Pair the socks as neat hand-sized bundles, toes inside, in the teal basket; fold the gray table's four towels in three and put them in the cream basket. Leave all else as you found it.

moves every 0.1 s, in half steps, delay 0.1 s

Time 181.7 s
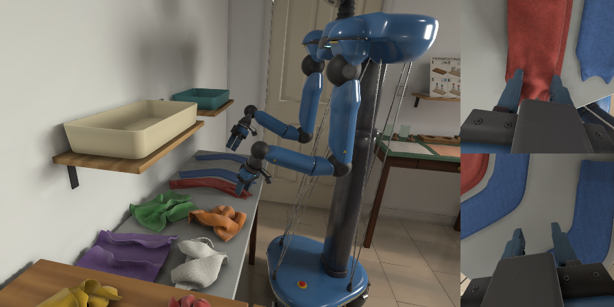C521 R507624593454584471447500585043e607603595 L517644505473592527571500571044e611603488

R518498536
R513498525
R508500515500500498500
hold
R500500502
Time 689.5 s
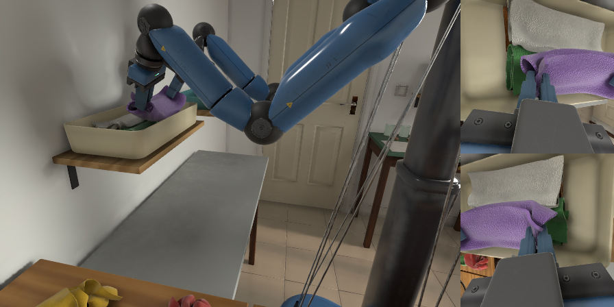C521 R451538471454586477507529595007e542536481 L441538428468586541534470589010e521537388

R502500500
hold
hold
hold
R500504502500502496500 L500504500500500496500
R500512502499502492500 L500512500499500492500
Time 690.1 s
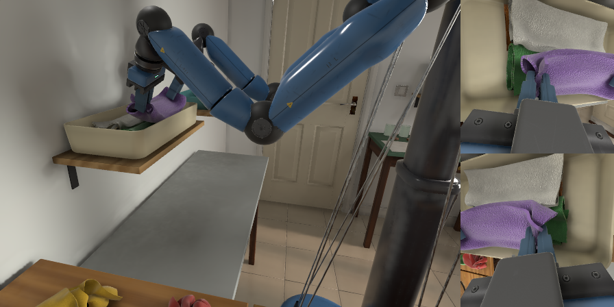C521 R451539471455586477508529595007e542536482 L441539427469586540534470589010e521537388

R500518500497500492500 L500518500497500490500
R500524500497500490500 L500524498497500490500
R502526502499500490500 L502526498499500490500
R502524502499500490500 L502526498499500490500
R502524502499502490500 L502524498497500492500
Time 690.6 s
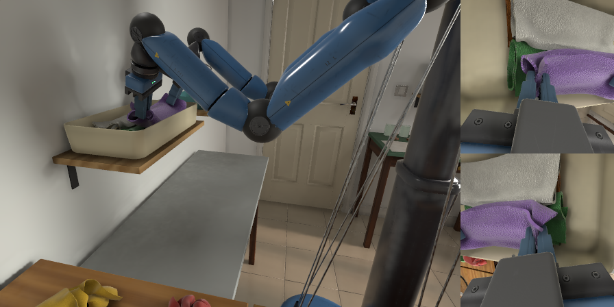C521 R451545472463589475510531595007e541535482 L441545427477589539531469590010e520536388

R502522502499502492500 L502522498497500492500
R502522502499500492500 L502522500499500490500
R502520502497500490500 L502520500499500490500
R500516500 L502516498497500494500
R500512500500502496500 L500510498498500496500
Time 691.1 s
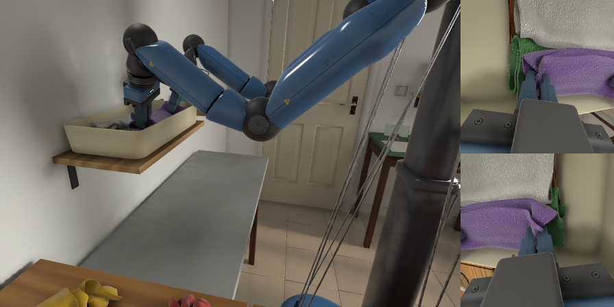C521 R451551472469591473513532594007e540534483 L441551427484592537529468590010e519535388

hold
L502500500
hold
hold
R502500502500500500510 L500500498500500500510
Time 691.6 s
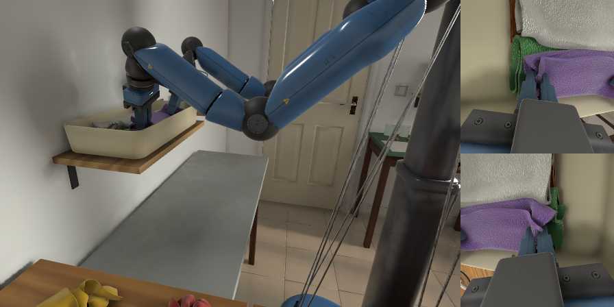C521 R451552472470592473513532594007e540534483 L441552427485592537529469590010e519535389

R502500504500500498513 L500500496500500500511
R501500506 L499498494
R501498508500500500519 L499496492500498500521
R503496508 L499496490
R503496510500500500511 L499498490500500500511
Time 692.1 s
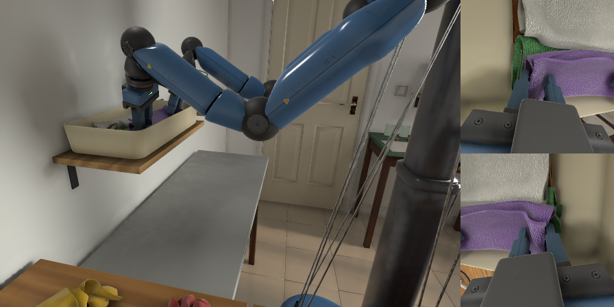C521 R452552473470592473513532594031e540534483 L441552425485592537528469591031e519535388

R503496510 L499498490
R503496512 L497496488
R503498512 L497496488
R504498514500500500504 L499496488500500500504
R504496516500500502500 L498496484500500502500
